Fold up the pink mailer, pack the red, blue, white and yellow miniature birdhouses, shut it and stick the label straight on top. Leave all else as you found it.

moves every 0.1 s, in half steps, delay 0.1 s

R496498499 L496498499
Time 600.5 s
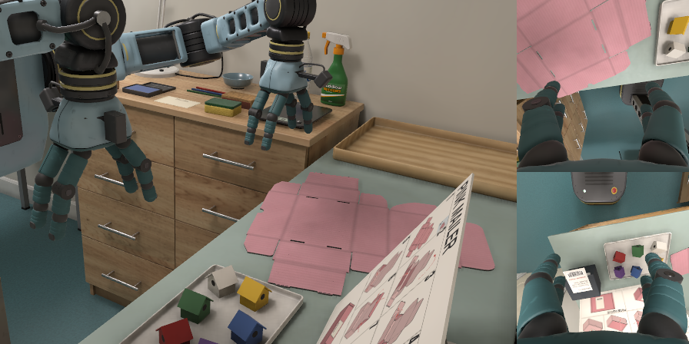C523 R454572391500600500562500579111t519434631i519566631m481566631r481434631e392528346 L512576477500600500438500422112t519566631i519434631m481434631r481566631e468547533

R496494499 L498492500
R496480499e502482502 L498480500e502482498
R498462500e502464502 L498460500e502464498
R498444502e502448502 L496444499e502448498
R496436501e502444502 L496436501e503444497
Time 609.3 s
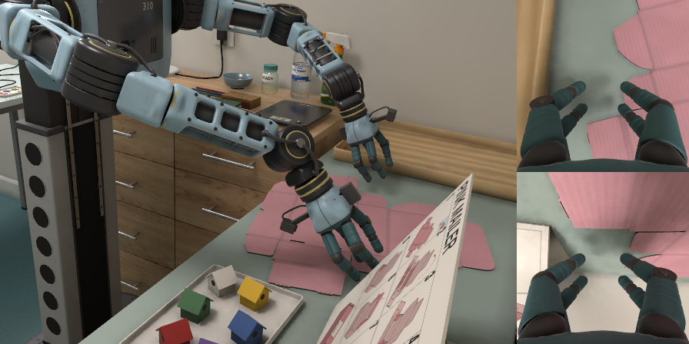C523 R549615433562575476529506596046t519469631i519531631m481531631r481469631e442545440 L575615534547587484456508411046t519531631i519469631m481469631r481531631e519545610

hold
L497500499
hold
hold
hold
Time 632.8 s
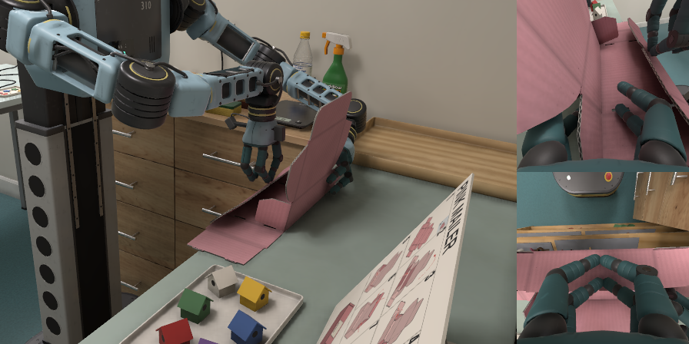C523 R506616517505600497550500586000t519489628i519505626m481507626r481493626e454557461 L541619521461549422416515552037t519527631i519474631m481473631r481527631e507573612

R500504493t500507497i500491495m500492496r500508496
R500504493t500521489i500472482m500475484r500525484 Li500505498
R499504491t500528482i500463469m500465471r500535471
Rt500520487i500473478m500471477r500529477
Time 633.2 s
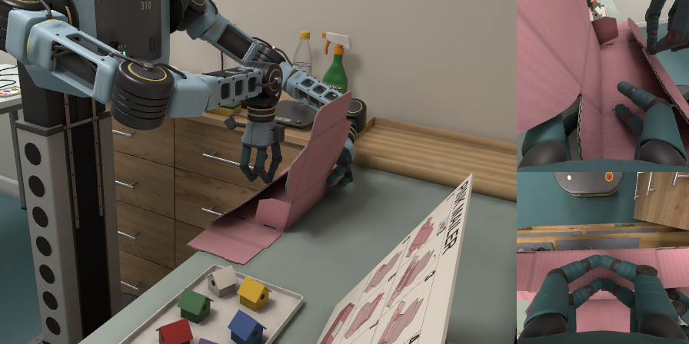C523 R506616516505600497550500586000t519492627i519502624m481505625r481495625e454557461 L541619521461549422416515552037t519527631i519474631m481473631r481527631e507573612

R499502491t500513492i500481486m500479485r500521485
Rt500507496i500489493m500487492r500513492 Li500505499
R499502491t500501500i500498499m500495498r500504498 L497520502
R499502491t500495502i500507503m500504502r500495502
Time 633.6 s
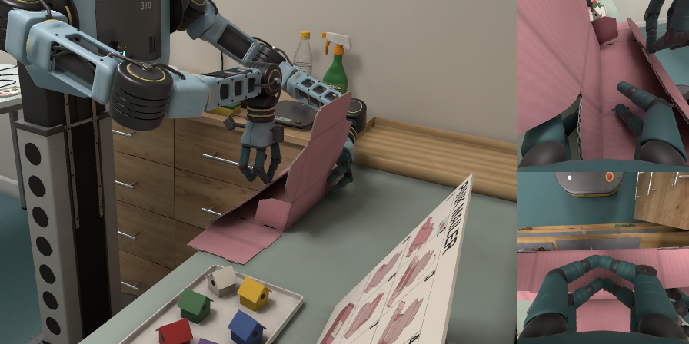C523 R506616516505600497550500586000t519491627i519501624m481506625r481495625e453557460 L541619521460549422416515552037t519527631i519474631m481473631r481527631e507573612

R499502491t500492503i500512505m500509504r500490504
R499502491t500493503m500509504
R499504491t500508497i500490495m500490495r500510495 Li500505500r500511502
R500504493t500523488i500470480m500473482r500527482
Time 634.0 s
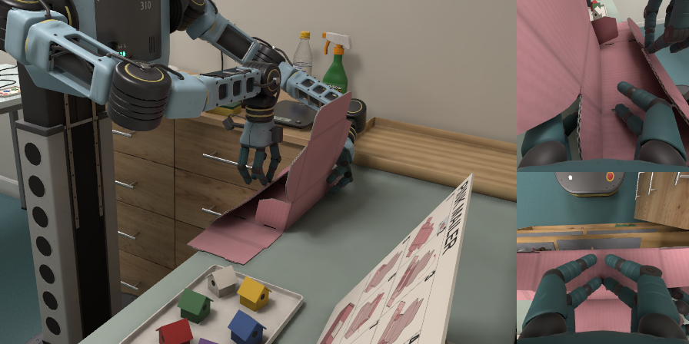C523 R505615515505600497550500586011t519484630i519511628m481509627r481490627e453557459 L541619521461549422416515552037t519527631i519473631m481473631r481527631e507573612

R500504493t500529482i500463469m500465471r500535471
R500502493t500519488i500474479m500472478r500528478
R500502493t500513493i500482487m500479486r500521486
R499502491t500507496i500490494m500487492r500513492
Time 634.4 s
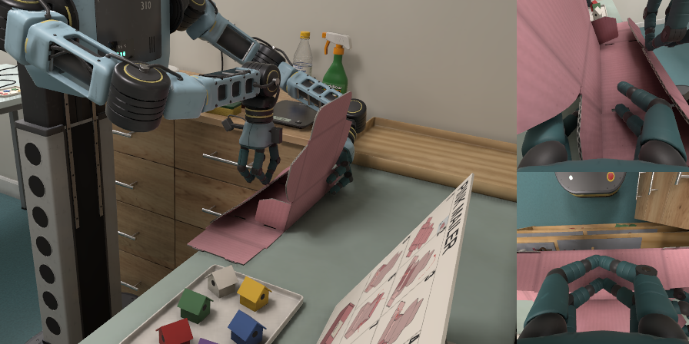C523 R505616514505600497550500586000t519492626i519501623m481505625r481495625e452557458 L541619521461549422416515552037t519527631i519473631m481473631r481527631e507573612

Rt500501500i500498499m500496498r500504498
Rt500495502i500507503m500505502r500495502
R499502496t500491504i500513506m500510505r500489505
Ri500511505
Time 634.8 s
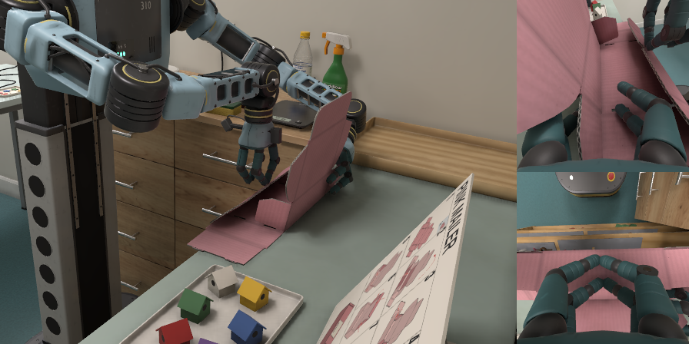C523 R505616514505600497550500586000t519489628i519504625m481507625r481493625e452557458 L541619521461549422416515552037t519527631i519473631m481473631r481527631e507573612

Rt500507497i500491495m500492496r500508496 Lr500511503
R502504496t500523487i500470479m500474482r500527481 Li500505499
Rt500529481i500462469m500466471r500536470
Rt500521486i500472476m500471475r500530475
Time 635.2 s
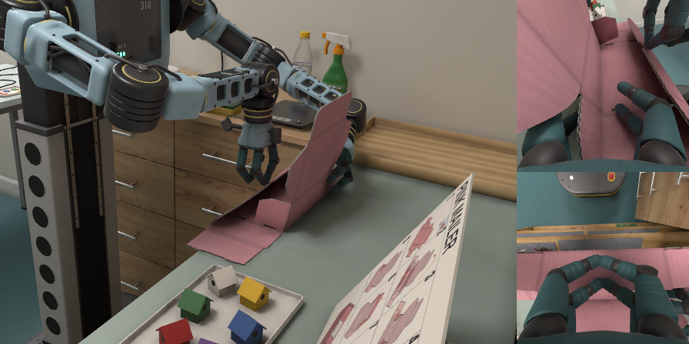C523 R504616513505600497551500586000t519492626i519502623m481505624r481495625e452557457 L541619522461549422416515552038t519527631i519473631m481473631r481526631e507573612

Rt500514491i500480485m500478483r500523483
Rt500509495i500488492m500486490r500515490
Rt500503499i500496497m500494496r500507496
Rt500497502i500504502m500503501r500498501
R502502496501502502500t500490504i500513506m500511505r500488505 Lr500512501
R503502493r500489505
R502504492t500502499i500498499m500498500r500501500
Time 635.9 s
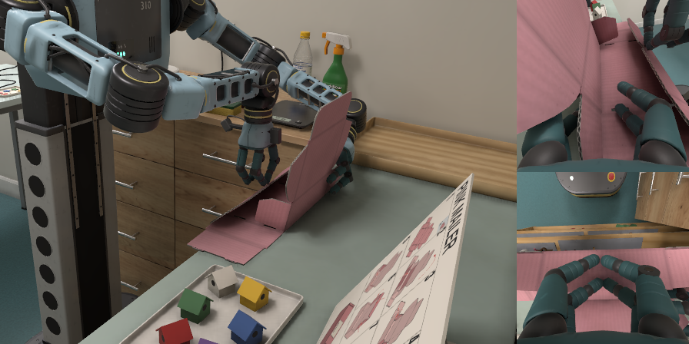C523 R504616513504600497551500586005t519486629i519508626m481508625r481492626e452557457 L541619522460549422416515552038t519527631i519473631m481473631r481526631e507573612

R500504493501500502500t500520490i500475484m500479487r500522486
R500504493t500530481i500462469m500466472r500535471
R500504493t500522486i500470476m500470476r500530476 Li500505498
R500502493t500514492i500480486m500479485r500521485
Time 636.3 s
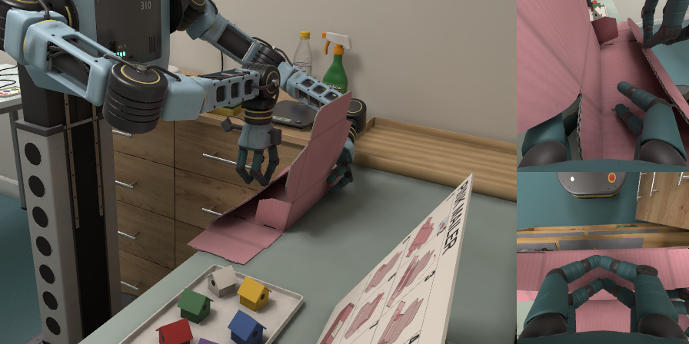C523 R504616512504600497550500586000t519492626i519501622m481505624r481495624e452558457 L541619521461549422416515552037t519527631i519473631m481473631r481527631e507573612

R499502491t500509496i500488493m500486492r500513492
Rt500503499i500497498m500494497r500505497 Li500505499
R499502491t500496502i500505503m500503502r500496502
R497504492t500491504i500513506m500511506r500488506
